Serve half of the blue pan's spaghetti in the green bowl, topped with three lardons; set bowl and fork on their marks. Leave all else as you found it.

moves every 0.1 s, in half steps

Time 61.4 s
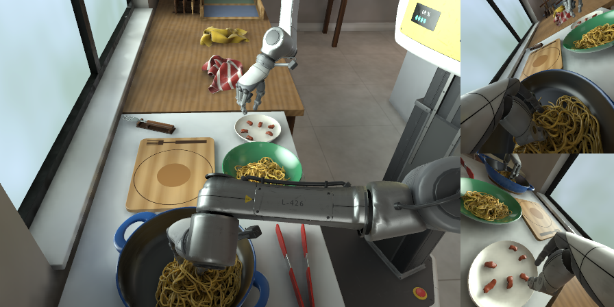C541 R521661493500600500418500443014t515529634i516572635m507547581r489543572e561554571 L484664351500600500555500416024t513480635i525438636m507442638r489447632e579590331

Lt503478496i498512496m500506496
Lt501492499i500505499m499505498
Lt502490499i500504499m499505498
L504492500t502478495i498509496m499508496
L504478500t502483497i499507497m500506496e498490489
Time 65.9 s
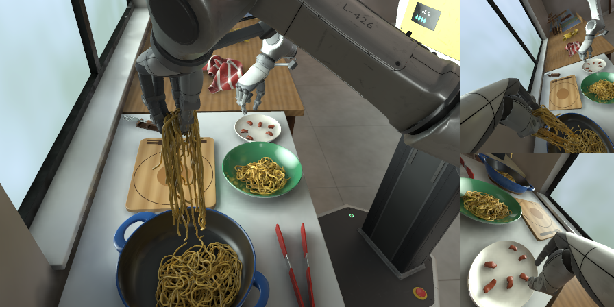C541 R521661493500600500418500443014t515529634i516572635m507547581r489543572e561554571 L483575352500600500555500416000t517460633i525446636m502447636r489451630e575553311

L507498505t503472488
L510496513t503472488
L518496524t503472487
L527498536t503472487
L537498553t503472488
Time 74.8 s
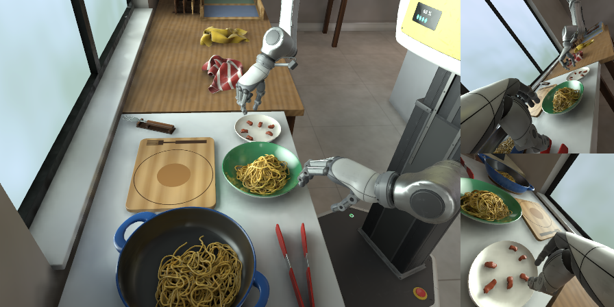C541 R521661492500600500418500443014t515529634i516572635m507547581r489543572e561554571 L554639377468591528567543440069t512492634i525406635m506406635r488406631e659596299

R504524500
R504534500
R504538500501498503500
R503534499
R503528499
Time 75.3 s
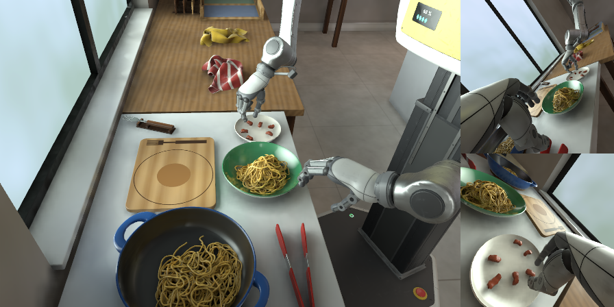C541 R521670492500600501418500442014t515529634i516572635m507547581r489543572e563562570 L554639377468591528567542440069t512492634i525406635m506406635r488406631e659596299

R503522499
R503518499e498514495
hold
hold
hold
Rt501505500i500497500
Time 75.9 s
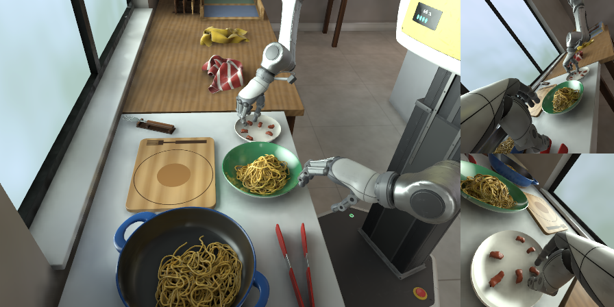C541 R521673492500600501418500442015t515529634i516572635m507547581r489543572e563565569 L554639377468591528567543440069t512492634i525406635m506406635r488406631e659596299

Rt501506500i500496500
Ri500495500
Rt501506500i500495500
Rt501506499i501495500
Rt501506499i501495500
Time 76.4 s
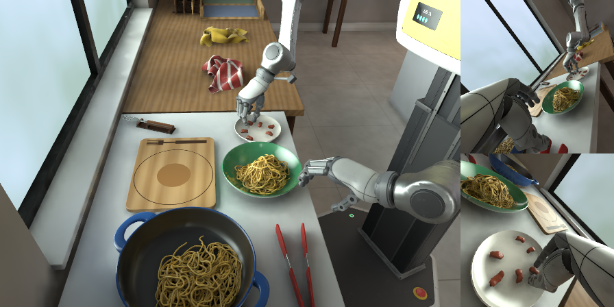C541 R521673492500600501418500442006t516534635i517566635m507547580r489543572e563565569 L554639377468591528567543440069t512492634i525406635m506406635r488406631e659596299

Rt501506499i501495500
Ri500495500
Ri500497499m500500499r500500499
Rt500506498i501494497m500500497r500500497
R502496501t500506498m500500496
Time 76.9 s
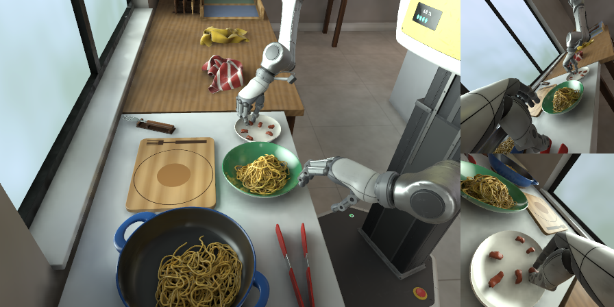C541 R521673492499600500418500442001t516537634i517563635m507547579r489543571e563565569 L554639377468591528567543440069t512492634i525406635m506406635r488406631e659596299

R502480501t501508498i501492498r500500497
R501462496t501508498m500500497r500500497
R503446493t501508498m500500497r500500497
R505430481t500508498m500500497r500500497
R507416466t500508498m500500497r500500497
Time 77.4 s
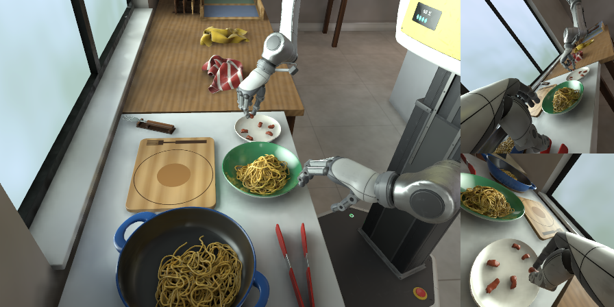C541 R521663491499600500418500442001t516538634i517562636m507547574r489544566e561557570 L554639377468591528567542440069t512492634i525406635m506406635r488406631e659596299

R509422443
R513448417t500508498m500500497r500501498e462516477
R516470397e454554463
R517484391500500500500e454578452
R517490391t500508498m500501498r500501499e456586442
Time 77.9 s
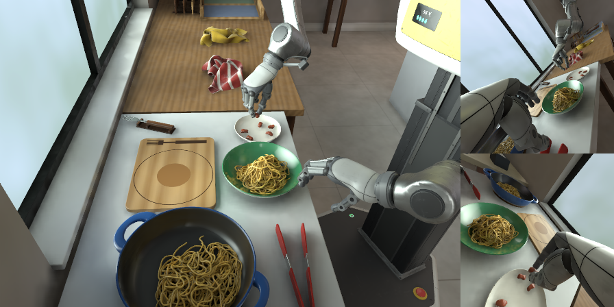C541 R524651469499600500418500442001t516538634i517562636m507547571r489544563e552563563 L554639377468591528567542440069t512492634i525406635m506406635r488406631e659596299

R517492389e455592429
R515490388e454590420
R515490388e457586413
R516494392e461578408
R514498403e467568408
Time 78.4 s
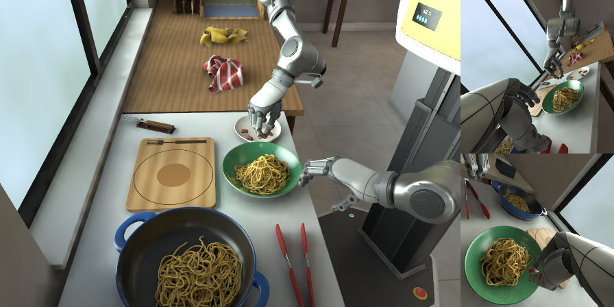C541 R528649441500600501418500442001t516538635i517562636m507548569r489545562e541585543 L554639377468591528567542440069t512492634i525406635m506406635r488406631e659596299

R511502421e476554422
R509502443e486536443
R508502469e491520467
R504500489
hold
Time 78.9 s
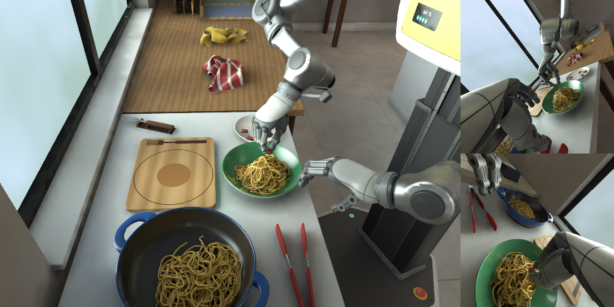C541 R530650427500600501418500442001t516538635i517562636m507548569r489545562e537594530 L554639377468590528567543440069t512492634i525406635m506406635r488406631e659596299

hold
hold
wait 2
R501500503t500508498r500501499
Rt500508498
Rt500508498
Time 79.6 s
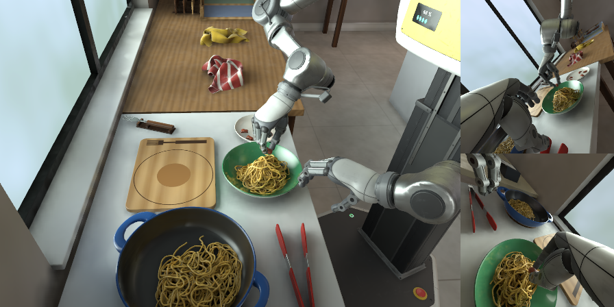C541 R529650428499600500418500442001t516538635i517562636m507548569r489546561e537594530 L554639377468590528567543440069t512492634i525406635m506406635r488406631e659596299

Rt500508498
Rt500508498
R502502501t500508498
R502514501t500508497
R500528500498500499500t500508497
R500534500t500508497
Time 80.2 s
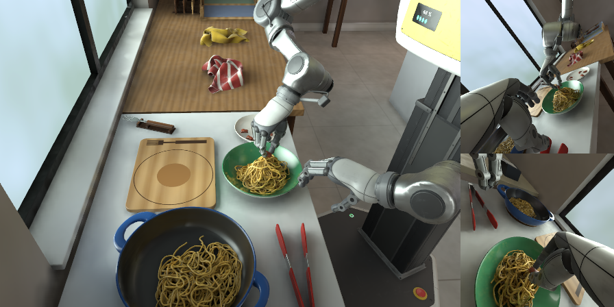C541 R529654428500600500418500442001t516538634i517563636m507548569r489546561e538595530 L554639377468590528567543440069t512492634i525406635m506406635r488406631e659596299

R500534500t500508498
R502530501t500508498
R502528501
R502524501
R502520501
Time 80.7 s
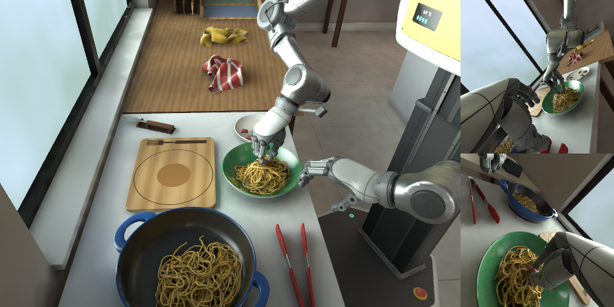C541 R529661427500600500418500442001t516538634i517562636m507548569r489546561e541598530 L554639377468590528567543440069t512492634i525406635m506406635r488406631e659596299

R501514503
Re496498499
hold
hold
hold
hold
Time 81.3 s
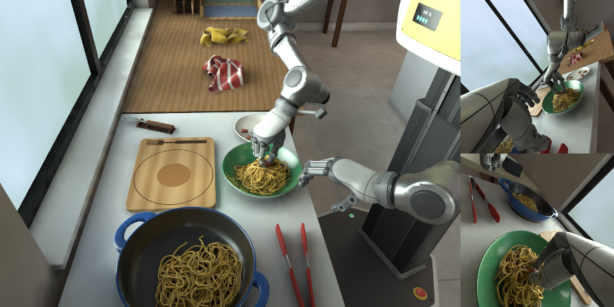C541 R529662427500600499418499442001t516538634i517562636m507548569r489546561e541598530 L554639377468590528567543440069t512492634i525406635m506406635r488406631e659596299

hold
hold
hold
Rt501508498
Rt500504498i501496498m500500502r500499502
Rt500498499i500503499m500499505r500498507
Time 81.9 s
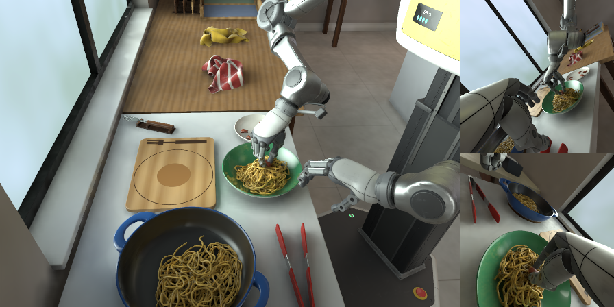C541 R529662427500600499418499442002t516537634i517562635m507548570r489546562e541598530 L554639377468590528567543440069t512492634i525406635m506406635r488406631e659596299

Rt499494500i499508500m500499509r500498508
Rt499493500i499509500m500499505r500498507
Rt499494501i499509501r500499504
Rt499495500i499508501m500500502
hold
